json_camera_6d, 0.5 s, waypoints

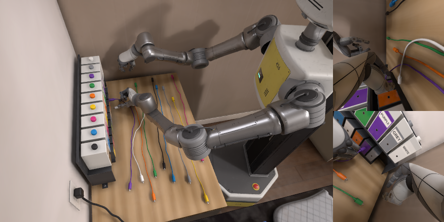R -228 -236 1241, -10 39 92, -97 15 -17, 9, tips 16 33 134, 17 68 135, 7 48 80, -11 43 71. L -251 -46 1178, -81 36 46, 2 80 -60, 12, tips 15 -31 135, 16 -70 136, 7 -47 81, -11 -43 71. Base. Camera 966, 4 -61 -79
{"right": {"position": [-0.228, -0.236, 1.241], "rotation": [0.207, 0.909, -0.362, -0.973, 0.152, -0.175], "gripper": 0.009, "thumb": [0.016, 0.033, 0.134], "index": [0.017, 0.068, 0.135], "middle": [0.007, 0.048, 0.080], "ring": [-0.011, 0.043, 0.071]}, "left": {"position": [-0.251, -0.046, 1.178], "rotation": [0.583, 0.478, 0.657, 0.018, 0.801, -0.599], "gripper": 0.012, "thumb": [0.015, -0.031, 0.135], "index": [0.016, -0.070, 0.136], "middle": [0.007, -0.047, 0.081], "ring": [-0.011, -0.043, 0.071]}, "base": [0.000, 0.000, 0.000]}

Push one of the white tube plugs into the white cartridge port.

{"right": {"position": [-0.228, -0.236, 1.241], "rotation": [0.207, 0.909, -0.362, -0.973, 0.152, -0.175], "gripper": 0.009, "thumb": [0.015, 0.033, 0.134], "index": [0.016, 0.068, 0.136], "middle": [0.007, 0.048, 0.080], "ring": [-0.011, 0.044, 0.071]}, "left": {"position": [-0.260, -0.022, 1.207], "rotation": [0.506, 0.555, 0.661, -0.071, 0.790, -0.609], "gripper": 0.012, "thumb": [0.015, -0.031, 0.135], "index": [0.016, -0.070, 0.136], "middle": [0.007, -0.047, 0.081], "ring": [-0.011, -0.043, 0.071]}, "base": [0.000, 0.000, 0.000]}
